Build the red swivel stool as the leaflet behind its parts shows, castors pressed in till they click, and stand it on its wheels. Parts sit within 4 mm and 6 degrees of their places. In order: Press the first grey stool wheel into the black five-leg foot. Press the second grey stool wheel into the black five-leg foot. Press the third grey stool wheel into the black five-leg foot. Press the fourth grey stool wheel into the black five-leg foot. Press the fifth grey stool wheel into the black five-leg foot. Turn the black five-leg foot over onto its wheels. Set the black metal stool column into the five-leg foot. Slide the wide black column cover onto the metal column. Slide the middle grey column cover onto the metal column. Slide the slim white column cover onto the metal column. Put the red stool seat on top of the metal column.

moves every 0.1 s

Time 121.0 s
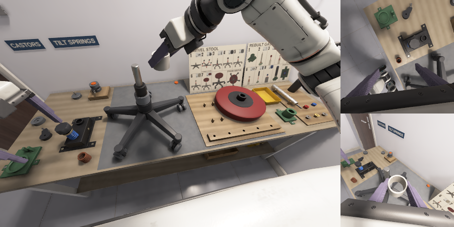C548 R486540350444569546563500578058e590529312 L398577290500600500508500600128e368529224 E488550

R445487507501497500500
R452494506
R463499505500499501500
R480501503500499501500
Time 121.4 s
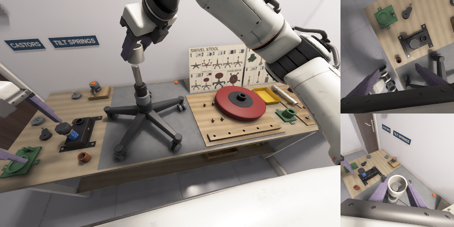C548 R465536352443569544561500580058e570525317 L398577290500600500508500600128e368529224 E488550

hold
hold
R500500500
R500502500
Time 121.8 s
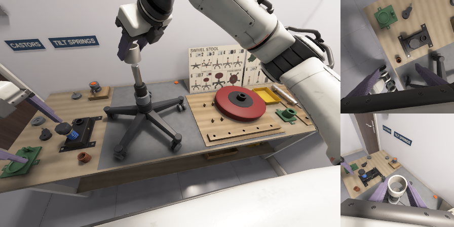C548 R463536352442569544560500580058e569525317 L398577290500600501508499600128e368529224 E488550

R500515500
R501529501500500501500e511514499
R501538501e511519499 Le499502500
R501540500
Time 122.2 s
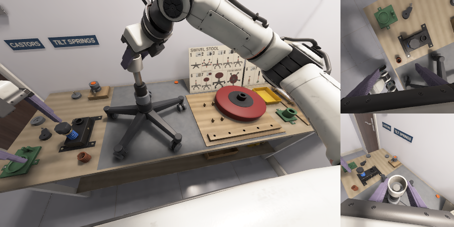C548 R464546352442568544560500580058e572529317 L398577290500600501508499600128e368529224 E488550

R500537500
R500532500
R500525500
R500519500
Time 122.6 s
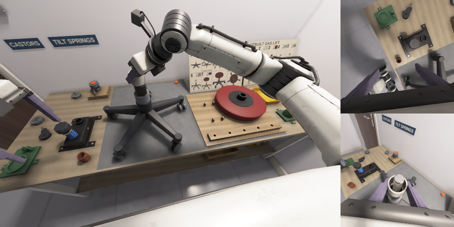C548 R463560352441568544560500580058e574537316 L398576290500600501508499600128e368529224 E488550

R500520500
R500524500
R500524500
R500522500
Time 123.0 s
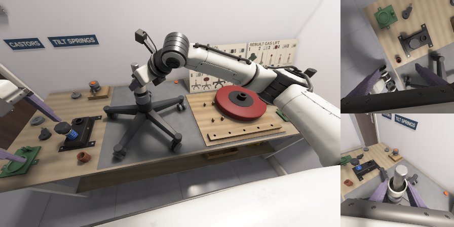C548 R464569352441568544560500580058e575543315 L398576290500600501508499600128e368529224 E488550

R500514500
hold
hold
R500501500500500500522
hold
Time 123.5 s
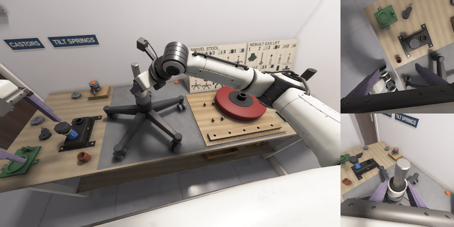C548 R464573352441568544560500580058e576545314 L398576290500600501508499600128e368529224 E488550

hold
hold
hold
hold
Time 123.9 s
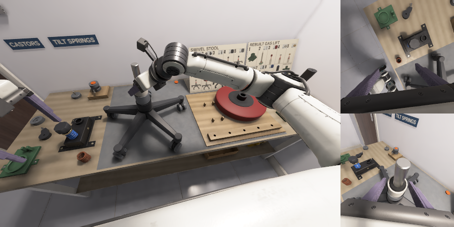C548 R464573352441568544560500580080e576545314 L398576290500600501508500600128e368529224 E488550

R504492496
R512478490e510485500
R523467487500500501500
R533463487499499503500
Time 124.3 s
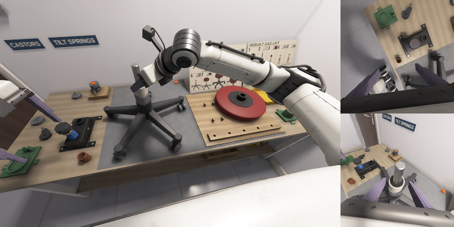C548 R471564348440567544560501580080e581541314 L398577291500600501508499600128e368529224 E488550

R540474497498498508500
R545492513497496515500
R548507523497494519500
R549511527497494520500
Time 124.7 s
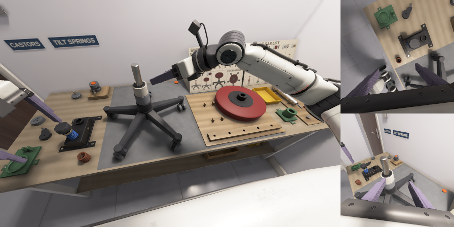C548 R490561354424554536552518583080e605545303 L398577290500600501508499600128e368529224 E488550

R548510528497495520500
R548509528497496520500
R549510525497496519500
R550511522498496519500
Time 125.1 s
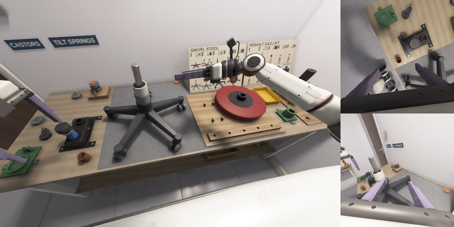C548 R509565365411534529541534584080e618553288 L398577290500600501508499600128e368529224 E488550

R551512518498495519500
R553514515498495519500
R554514512499497517500
R554516508500499513500e486523497
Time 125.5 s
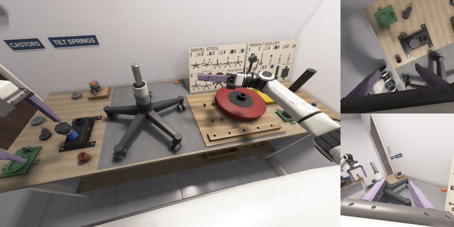C548 R536572373403507524524547585080e615564284 L398577290500600501508499600128e368529224 E488550

R554520506500503505500e494515493
R555525506501511493500
R557525506503517485500
R558525504504518483500
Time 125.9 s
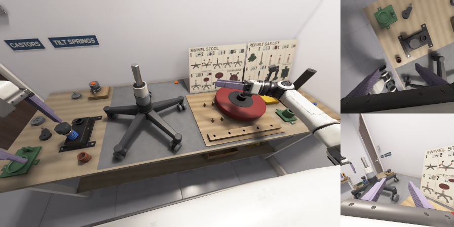C548 R561582377410516541544540580080e620566276 L398577290500600501508499600128e368529224 E488550

R559527503504518484500
R559527501504517485500
R559527498503517485500
R560526497503516485500
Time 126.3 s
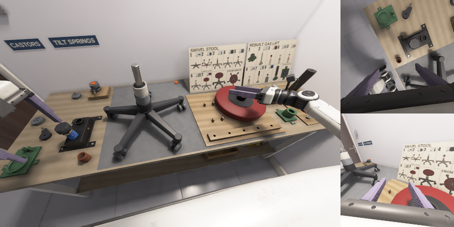C548 R588594377430532564571522567080e630560262 L398577290500600501508499600128e368529224 E488550

R559526496503516486500
R558527495503516487500
R553524494503514488500
R543519495502511490500
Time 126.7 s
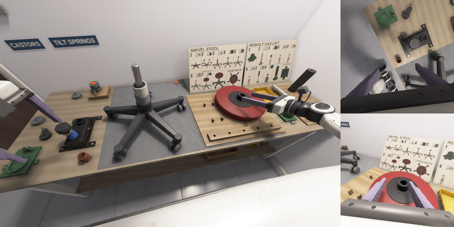C548 R609603376450538578585506552080e632560251 L398577290500600501508499600128e368529224 E488550

R529513497501508493500
R513506499
hold
hold
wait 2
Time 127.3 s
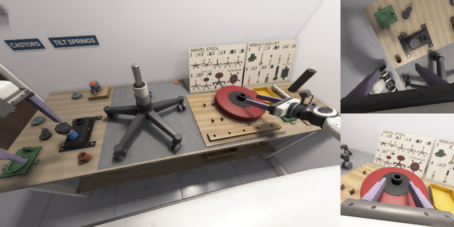C548 R617606375458540581589500546080e632561249 L398577290500600501508499600128e368529224 E488550

R495505510
R490510520
R488512524
R488512523
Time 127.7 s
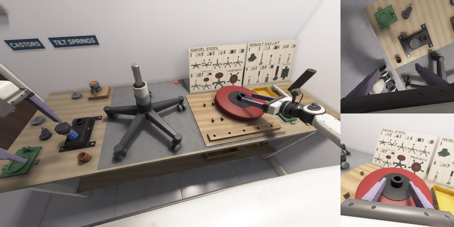C548 R613610382458540581589500546080e630564255 L398577290500600500508500600128e368529224 E488550

R490510520499501500500e491507520
R492509517499501500460e493503517
R495505510500500500460
R498502504500500500460
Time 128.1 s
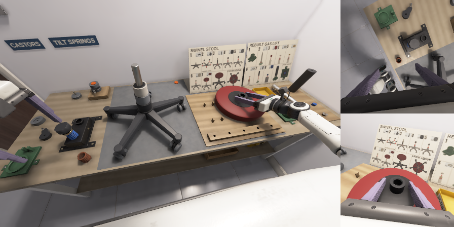C548 R610613389458541581589501546077e626567263 L398577290500600501508499600128e368529224 E488550

R500501500500500500460
R501500500500500500460
R500499500500500500490
R500499500500500500490
R500499500500500500490
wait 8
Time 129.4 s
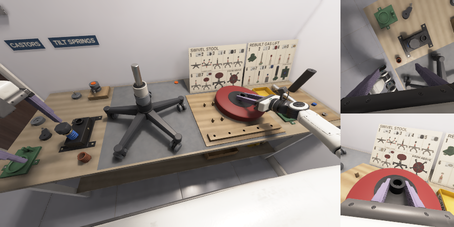C548 R609614389458541581589500546050e626567263 L398577290500600500508500600128e368529224 E488550

R500481500
R500463500499499501500
R499441501498498506500
R497431499496496512500e513466504
